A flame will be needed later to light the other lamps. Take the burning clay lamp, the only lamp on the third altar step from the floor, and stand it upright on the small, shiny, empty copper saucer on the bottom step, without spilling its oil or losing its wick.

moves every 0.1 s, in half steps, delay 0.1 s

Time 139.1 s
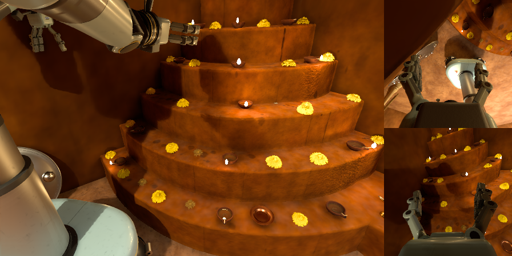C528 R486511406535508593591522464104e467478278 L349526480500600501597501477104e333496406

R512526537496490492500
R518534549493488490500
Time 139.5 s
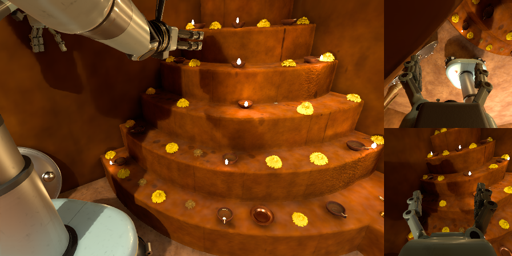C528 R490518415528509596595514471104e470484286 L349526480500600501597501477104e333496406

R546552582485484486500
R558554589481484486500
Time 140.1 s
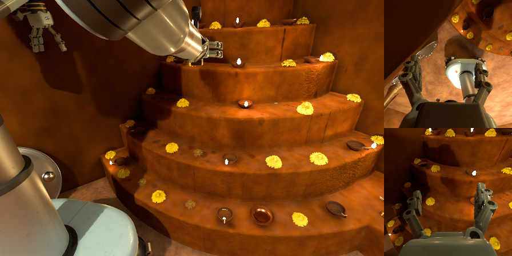C528 R510532444516525595599494485104e482494316 L349526480500600501597501477104e333496406

R612526575472498491500
R612514565472502494500
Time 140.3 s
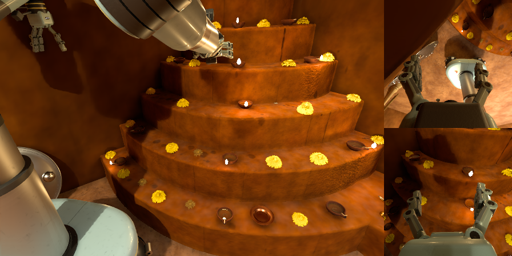C528 R522534452515534593599490487104e486494327 L349526480500600501597501477104e333496406

R609504552472504497500
R599496542476504499500
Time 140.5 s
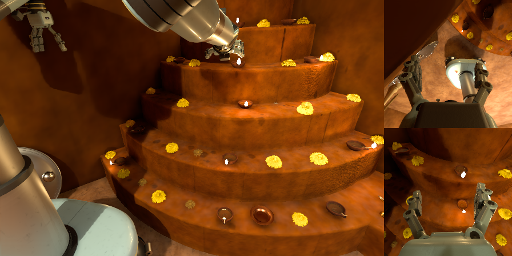C528 R533535458517542589598487488104e490492337 L349526480500600501597501477104e333496406

R587492534477506500500
R573488523482506501500
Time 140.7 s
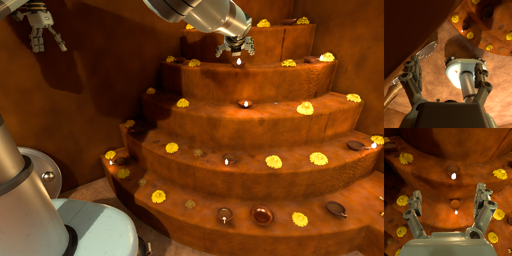C528 R542534462518549586598487487104e493489345 L349526480500600501597501477104e333496406

R559486515483506502500
R544488508488506503500
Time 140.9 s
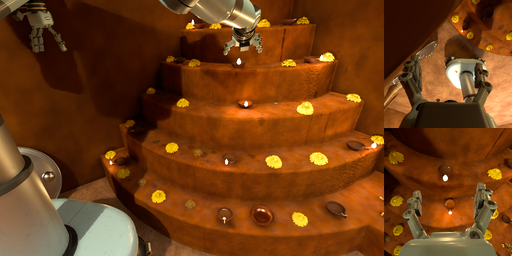C528 R548533463518554582598487486104e495486351 L349527480500600501597501477104e333496406

R530490507493504502500
R516494502497502500500
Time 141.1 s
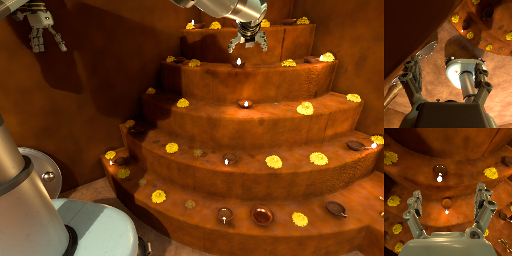C528 R552532464519556580598488485104e496484354 L349527480500600501597501477104e333496406

hold
hold
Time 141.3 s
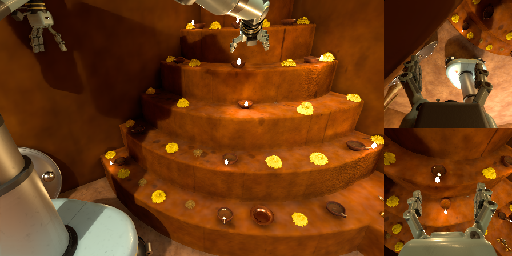C528 R552532464519557580598488485104e497484354 L349527480500600501597501477104e333496406

hold
R500502500 L500500500
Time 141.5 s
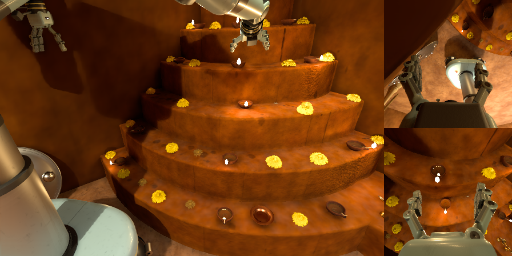C528 R552532464519557580598488485104e497484354 L349527480500600501597501477104e333496406

R498510499e500510500 L498508499e500510500
R498520499e501522498 L500520497e500522500
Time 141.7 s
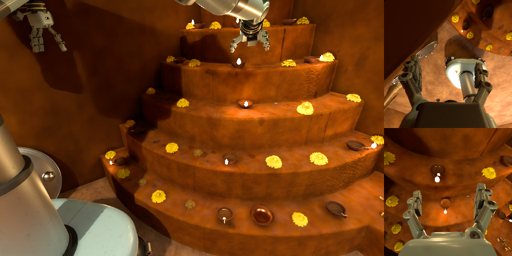C528 R552532464519556580598488485104e497485354 L349527480500600501597501477104e333497406

R498534499497500500500e501536498 L500534497e500538500
R500542500e503542500 L500546500e502546501
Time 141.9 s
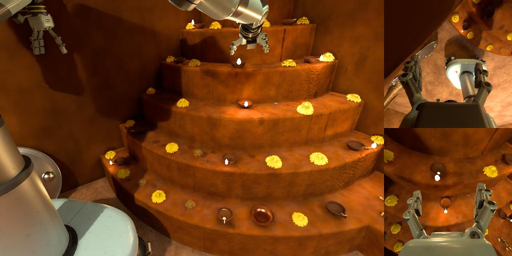C528 R552536464519557580598488485104e497488354 L349531480500600501597501477104e333500406

R500554500e502548501 L500560500497500500500e500550500
R500554500e500548500 L498566496e500550497
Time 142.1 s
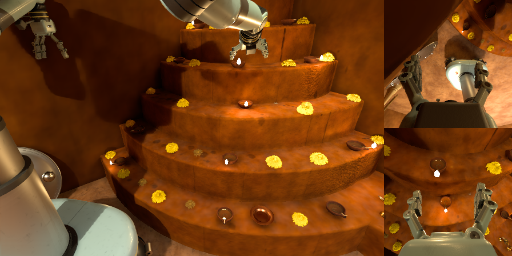C528 R552542464519558579598488485104e497493354 L349537480499600500597500477104e332506406

R500548500e501546498 L499562494497500500500e500550497
R501544498e502546497 L498562493497500500500e500550497
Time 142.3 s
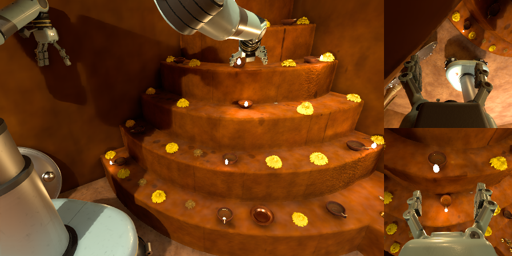C528 R552547464519558579598488485104e497498354 L349544479499600499597500477104e332511406

R500546497e502546497 L498562493496500502500e500550497
R498544499e504546495 L498558493496500502500e501548498
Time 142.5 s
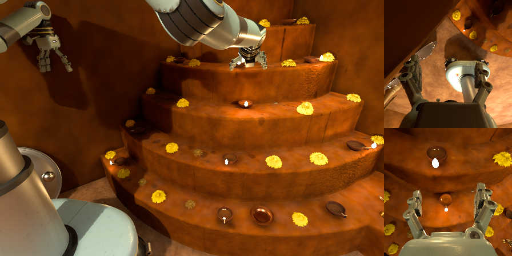C528 R552552464519558579598488485104e497503354 L348551479499600497597501477104e332516405

R500540500e505544496 L500556493497500500500e501548498
R500542500e504544498 L499558492497500500500e498550499
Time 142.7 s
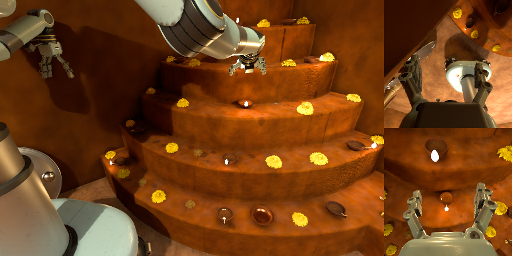C528 R552557464519558579598487485104e498507354 L349557478498600496597501477104e332521405

R500542500e504544498 L499560492494500501500e498550499
R500542500e505544496 L498558493e500548500
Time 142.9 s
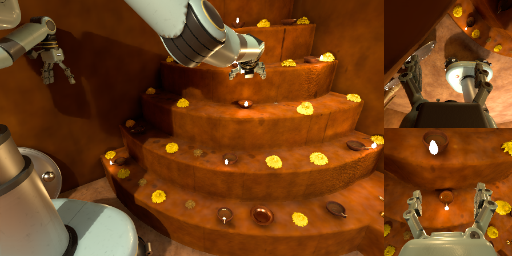C528 R552561464519558579598488485104e498512353 L348563477498600494597501477104e332526405

R500540500e505544496 L498558493496500502500e498548499
R498540499e505544496 L497560490496500502500e500550497
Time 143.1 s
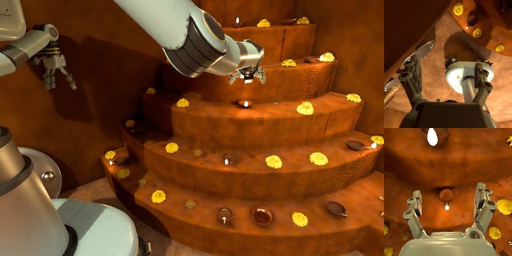C528 R552566464519558579598488485104e499517353 L348569476498600493597501477104e332532405

R500538500e506544495 L497560490494500501500e498550499
R500540500e505544496 L497562490494500501500e497552498
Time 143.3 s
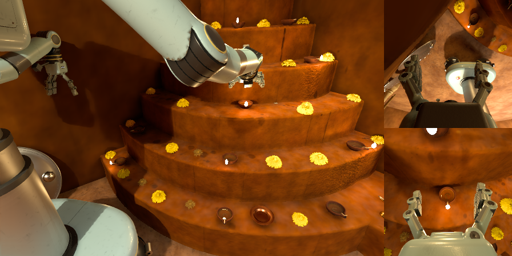C528 R552570464519558579598488485104e499521353 L348576475497600491597501477104e332537405

R500538500e505544496 L497562490494500501500e498550499
R500534500e508540493 L497554490e500550497
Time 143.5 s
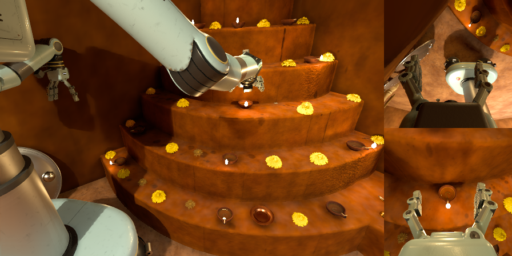C528 R552574464519558579598488485104e500526352 L348583475497599489597500477104e332542405

R500522500e510534493 L498538493497500500500e500544500
Re506520495 L498518496e502526501
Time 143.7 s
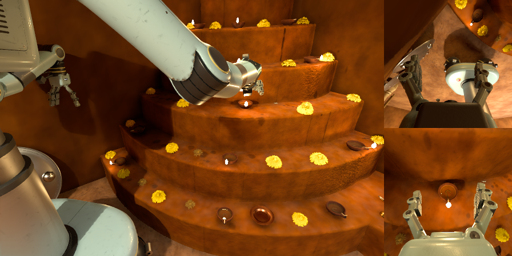C528 R552577464519558579598488485104e501530351 L347587474497599488597500477104e332547404

R502498501503500500500 L500504500
R500498500
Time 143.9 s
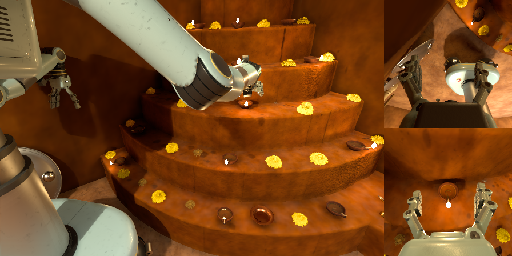C528 R552577464519557580598488485104e502530351 L347587474497599488597500477104e332548405

R498502499500500500500
hold
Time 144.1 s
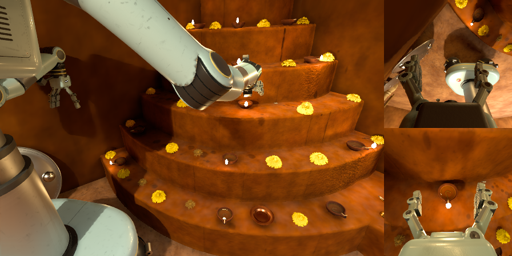C528 R552577464519557580598488485104e501530351 L347587474497599488597500477104e332548405

hold
hold
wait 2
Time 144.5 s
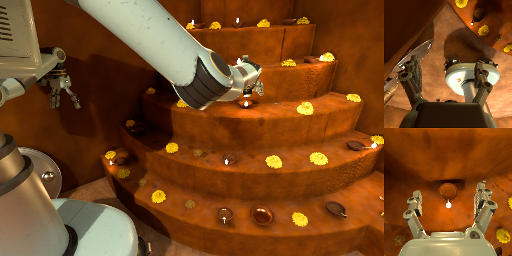C528 R552577464519557580598488485104e501530351 L347588474497599488597500477104e332548405

hold
R500500500
hold
R501506506
R504514515500500500488
R507524523
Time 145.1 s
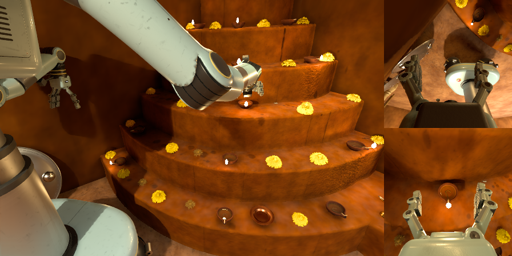C528 R553578465519557580598488485104e501531353 L347588474497599488597500477104e332548405

R511534528
R508538529
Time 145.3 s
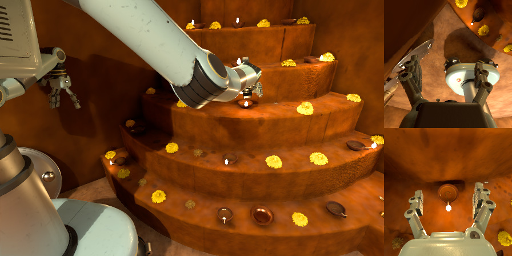C528 R554581468519557580598488485092e499531359 L347588474497599488597500477104e332548405

R505538524
R503530512
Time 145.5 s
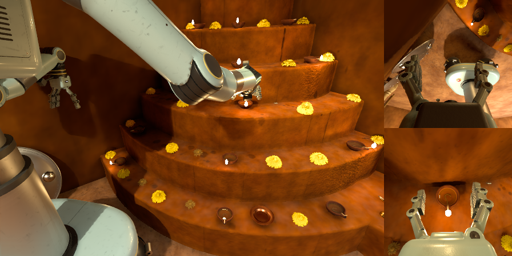C528 R554585471519557580598488485092e497531365 L347588474497599488597500477104e332548405

R504522505
R502512501
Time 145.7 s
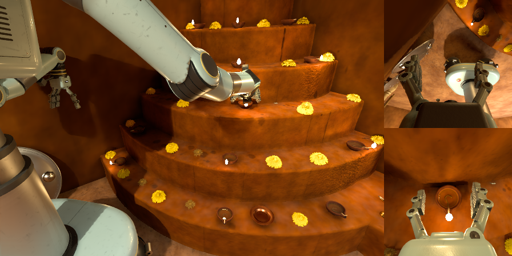C528 R555588472519557580598488485092e497531367 L347588474497599488597500477104e332548405

hold
hold
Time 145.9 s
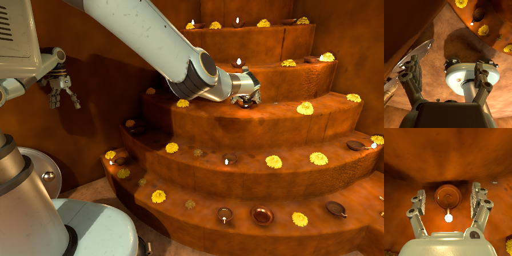C528 R555589472519557580598488485092e496531368 L347588474497599488597500477104e332548405

R500498500500500500467
hold
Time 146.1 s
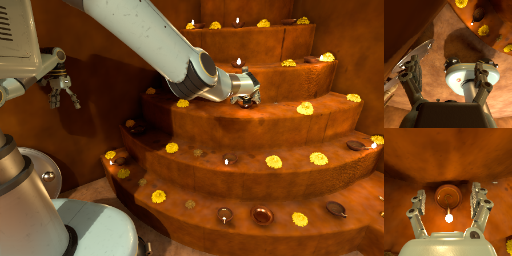C528 R555589472519557580598488485091e496531368 L347588474497599488597500477104e332548405

hold
hold
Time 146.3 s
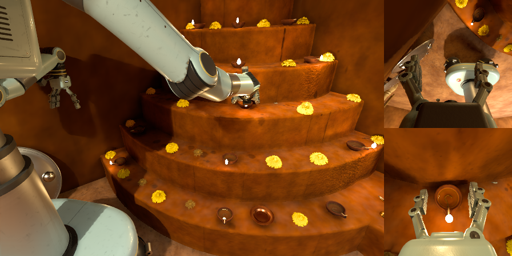C528 R555589472519557580598488485071e496531368 L347588474497599488597500477104e332548405

hold
hold
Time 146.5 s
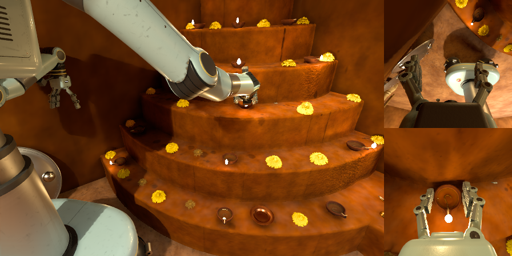C528 R555589472519557580598488485061e496531368 L347588474497599488597500477104e332548405

R498500499500500500496
hold
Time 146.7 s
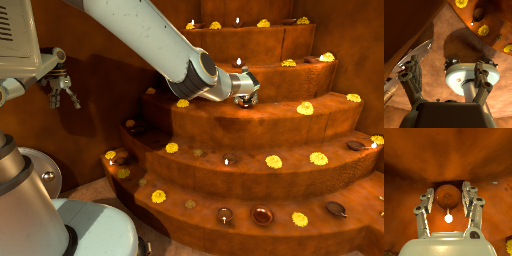C528 R555589472519557580598488485061e496531368 L347588474497599488597500477104e332548405

hold
R500500500
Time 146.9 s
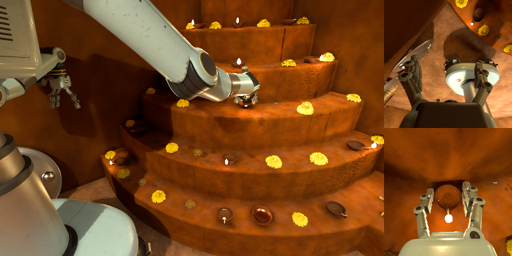C528 R555589472519557580598488485061e496531368 L347588474497599488597500477104e332548405

hold
hold
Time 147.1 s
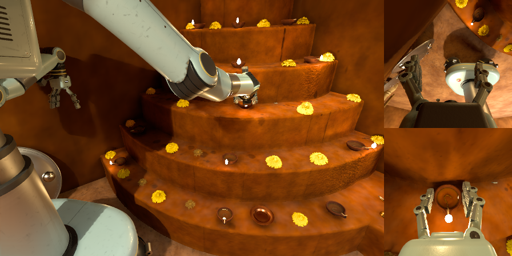C528 R555589472519557580598488485061e496531368 L347588474497599488597500477104e332548405

R500490497
R499480494
